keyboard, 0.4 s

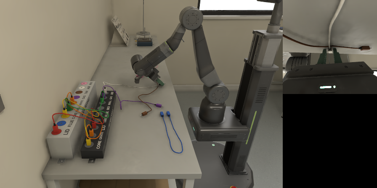R 123 549 1197, 64 70 30, -42 0 91, 22. Base. Camera 567, 0 46 89, 100 0 0

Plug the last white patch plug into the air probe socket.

> f1 x22
